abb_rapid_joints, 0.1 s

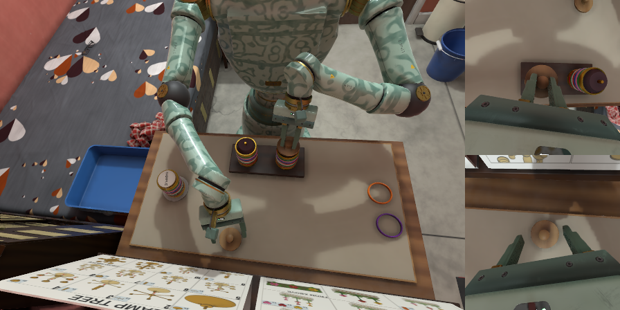R joints 80 10 -68 51 76 -79 -136, 716 -95 58, 40 12 -91, 29 -96 0, 79. L joints 74 26 -70 129 96 -134 -55, 447 60 138, 43 -9 -90, -19 -98 0, 23. Torso joints 245. Base. Camera 829 23 785, -45 -17 -88, -13 98 -12
T_ROB_R: MoveAbsJ [80.5,10.4,-67.7,51.2,76.3,-79.2,-135.9], vmax, fine, tool0;
T_ROB_R: g_MoveTo 78.6;
T_ROB_L: MoveAbsJ [73.6,25.8,-70.4,128.7,95.7,-133.9,-54.7], vmax, fine, tool0;
T_ROB_L: g_MoveTo 23.5;
Set_torso [244.9];
Set_base [0.0,0.0,0.0];

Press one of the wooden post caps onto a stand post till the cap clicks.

T_ROB_R: MoveAbsJ [80.6,10.2,-67.6,50.7,76.5,-79.2,-136.2], vmax, fine, tool0;
T_ROB_L: MoveAbsJ [72.0,25.8,-70.2,127.8,94.3,-133.0,-56.3], vmax, fine, tool0;
T_ROB_L: g_MoveTo 22.4;
Set_torso [243.8];
Set_base [0.1,0.2,0.0];
